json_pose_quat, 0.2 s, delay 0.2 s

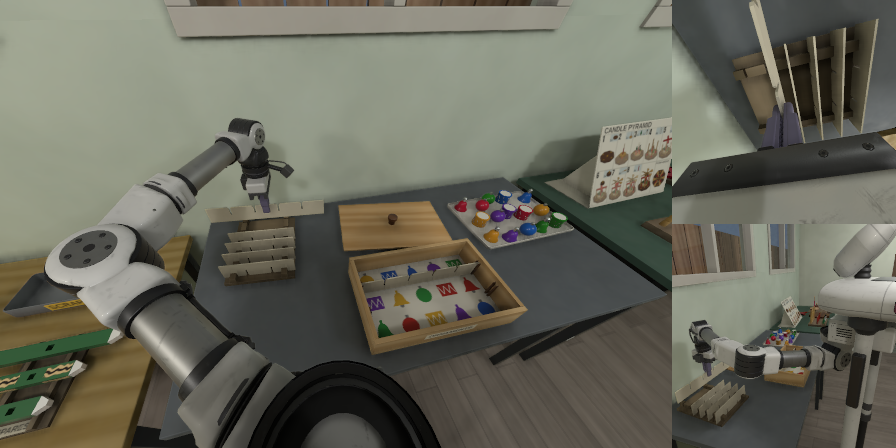R 756 257 141, -1 1 -100, -98 -21 1, 2. Base. Camera 252 6 581, 71 5 -70, 8 -100 0
{"arm": {"position": [0.756, 0.257, 0.141], "rotation": [0.002, -0.777, 0.630, 0.007], "gripper": 0.002}, "base": [0.000, 0.000, 0.000]}

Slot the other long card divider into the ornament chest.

{"arm": {"position": [0.715, 0.163, 0.144], "rotation": [0.001, -0.781, 0.625, 0.006], "gripper": 0.000}}
